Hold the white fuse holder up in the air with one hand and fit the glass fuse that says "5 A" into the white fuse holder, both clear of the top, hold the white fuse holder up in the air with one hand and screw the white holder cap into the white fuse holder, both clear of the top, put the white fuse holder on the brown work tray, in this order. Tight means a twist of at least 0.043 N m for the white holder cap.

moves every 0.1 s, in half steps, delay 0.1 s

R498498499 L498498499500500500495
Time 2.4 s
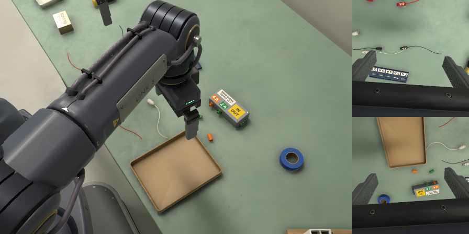C560 R493649339500600500450500587110e454578272 L444654421500600500450500587110e373579392

R499502502502504501500 L502502496500496500500
R500506509503510503490 L506508492497490501478
R501510516503518508500 L515516487493482501500
R504514526504526511482 L520522485490474502480
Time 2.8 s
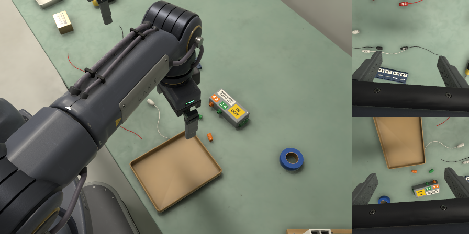C560 R494650340498600501455498589110e454578273 L445656420500600498446501584088e374579392

R505518533504532511500 L526526481488468503500
R506520536506536511474 L527526479488464503480
R507520538508538512500 L530528478488462503500
R505520537507536514488 L530528478488462503480
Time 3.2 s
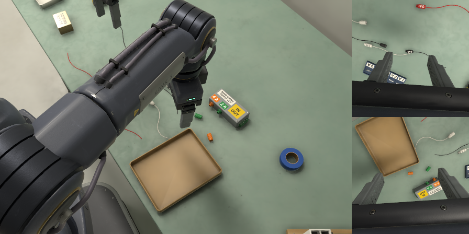C560 R495654347490599506477492597084e458580279 L451661417499599489427506568054e380580395

R504520539507536514500 L530530477486462502500
R507520538506538511492 L530530478487462500485
R508518536506538511500 L529528480488464501500
R505520537507536514492 L530528478488464503500
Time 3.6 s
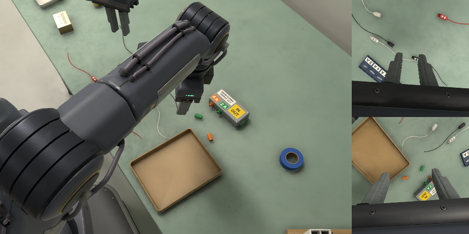C560 R496658356483598513506488599069e462582285 L457668413501598480411510545025e387582397

R507520538507536514500 L531528479488464503500
R507520538508536512493 L530530478486462502500
R507518538508536512500 L531528479486462502500
R509518539508538512492 L531528479488462503500
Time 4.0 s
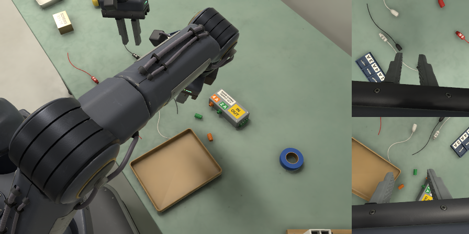C560 R498663364479595523533485593054e465585290 L464675408505596471402511518025e394585399

R509520539505538513500 L532528477488462501500
R509520539505538513492 L532530477487462500500
R509520539508536512500 L531528481486464502500
R509518539508536512493 L531530481488464503500
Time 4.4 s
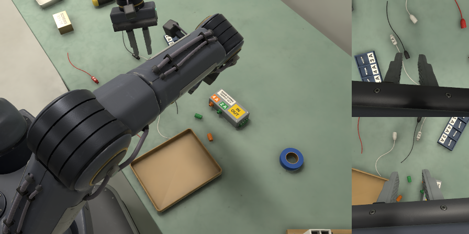C560 R500667373477592532558486580038e468588294 L471681404513593464401510490025e399587401

R509518537508536512500 L533528480488462503500
R509518537508536512492 L531528479488462503500
R509520539507538514500 L531528481488462503500
R509518539505538513492 L530528483488464501500
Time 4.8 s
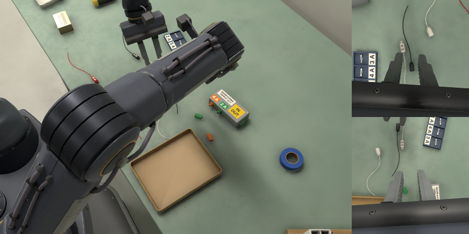C560 R502672381478588543579490561023e470590298 L478687401520590460407504463025e404590402

R509520539506538511500 L527532484488470501500
R511518538508536512494 L521538488491476500500
R510518535508534512500 L513540491496484500500
R509514528505530509500 L504534495498492499500
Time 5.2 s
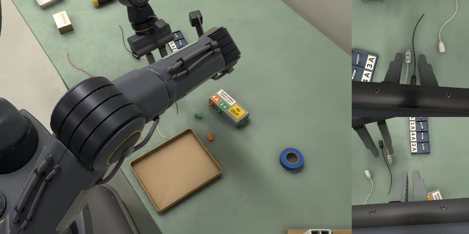C560 R504676390483584552593496537008e471593303 L484695398528587459417500444025e409594403

R503510521504522506500 L500524496
R503506512502514505500 L499514497
R502502505501506503500
hold
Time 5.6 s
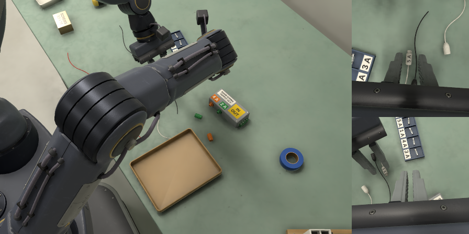C560 R506678394486582555597500523008e471595305 L484700398529587459418500442025e412596405

L498498499
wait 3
R497498497
hold
R497498497
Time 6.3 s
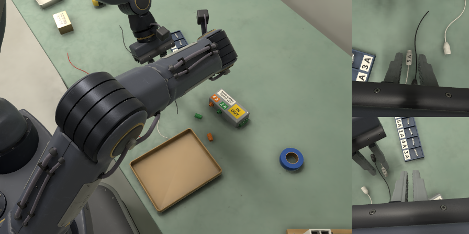C560 R506678394486582555597500523008e471595306 L484700398529587459418500442025e412596405

hold
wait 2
L499506497
L499514497
L499522497
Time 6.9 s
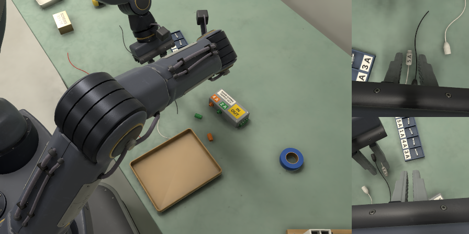C560 R506678394486582555597500523008e471595305 L484701398529587459418500442025e412597405

L500526500
L500522500500502500500
L500516500
L499508497500500500500
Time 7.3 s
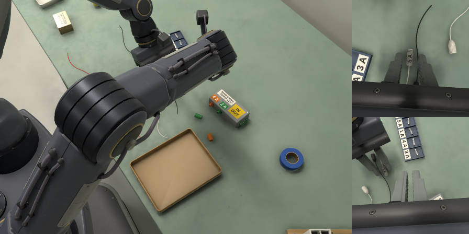C560 R506678394486582555597500523008e471595305 L485706398528587459418500443025e414599407

L499504497
hold
L499504497500500500475
hold
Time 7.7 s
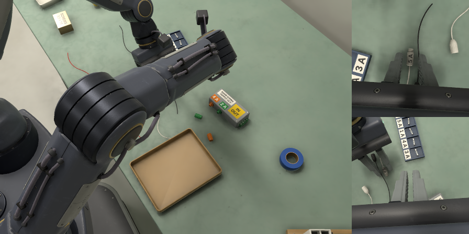C560 R505678394486582555597500523008e471595305 L485706398528586459418500443025e415600407

hold
hold
hold
hold
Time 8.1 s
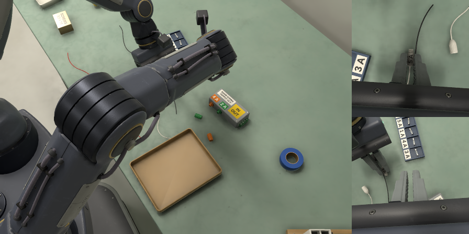C560 R505678394486582556597500523008e471595306 L485706398528586458418499443010e415600407

L500502500
hold
hold
L498494499
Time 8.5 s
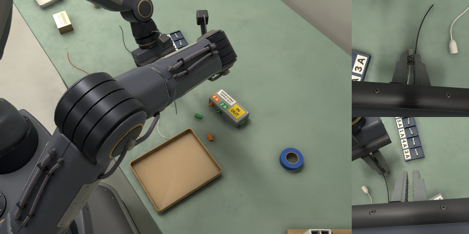C560 R506678394486582555597500523008e471595306 L485706398528586458418499443010e415600407

L498482499
L498468495498500499500
L494456489494498499500
L487454474486496498500
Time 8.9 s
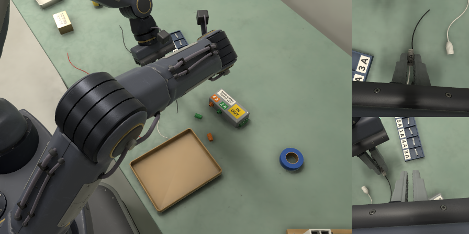C560 R506678394486582555597500523008e471595305 L485702397529586458418499443010e413598406

L482454463477494498500
L478454452468492498500
R497500501 L475456449462490496500
R495506515 L472458446460490495500
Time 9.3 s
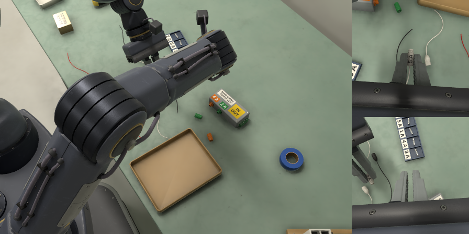C560 R505678394486582555597500523008e471595305 L481692389532576444421489440010e407595407

R491512535 L472458446460490495500
R485522561 L473456444460490497500
R482530582 L472456446460490497500
R479536594 L473456448462490496500
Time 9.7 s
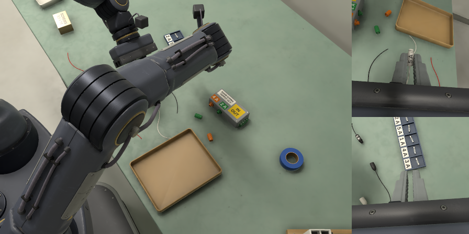C560 R503683406486582555597501524008e471601315 L475683377541554426426472439010e397594411

R477538599 L474456446462490496500
R478540597503502499500 L472456446460490495500
R480540588 L473456448460490495500
R485542568 L473454448462490496500
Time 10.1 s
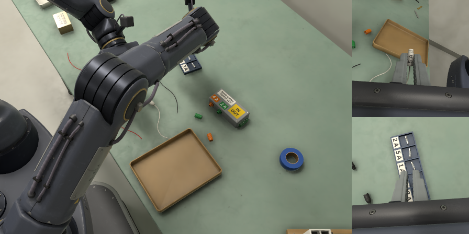C560 R499690424487582556597500523008e469611327 L470675367547533419429460442010e393594413

R492542542 L473456448462492496500
R495538520 L474458451464492497500
R500528504 L479464460469492497500
R501514498 L485474471477494498500
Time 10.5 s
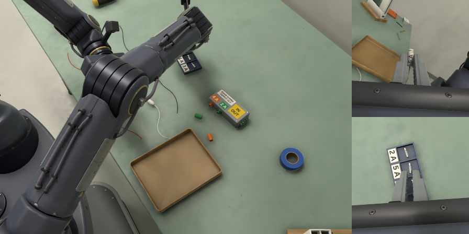C560 R497699433487582556597500523008e468622336 L465666357554510416431447450010e390595416

L489484480485496500500
L494492489
L496496494498500499500
hold
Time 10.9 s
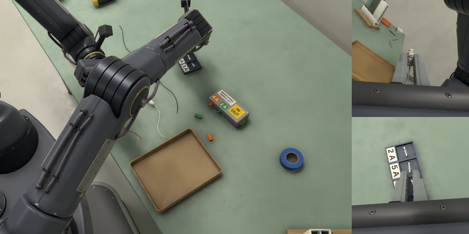C560 R497700433487582556597500523008e468623336 L463663354556502417432443453010e390596417

hold
hold
hold
hold
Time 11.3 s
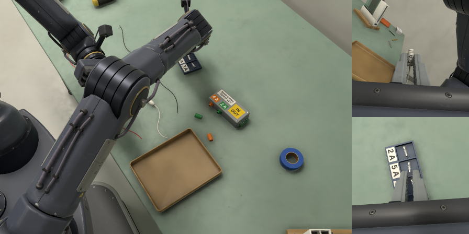C560 R497700433487582556597500523008e468623336 L463663354556501417432443453010e390597417

L500500496
hold
hold
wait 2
R497500501
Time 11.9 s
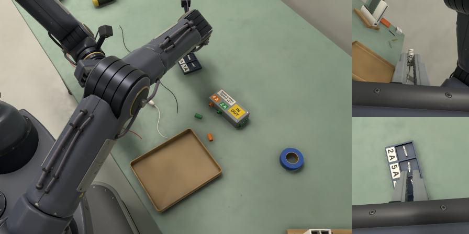C560 R497700433487582556597500523008e468623336 L463663354556501417432443453010e390597417

R495504506
R493508515500498500500
R493510516
R493510515
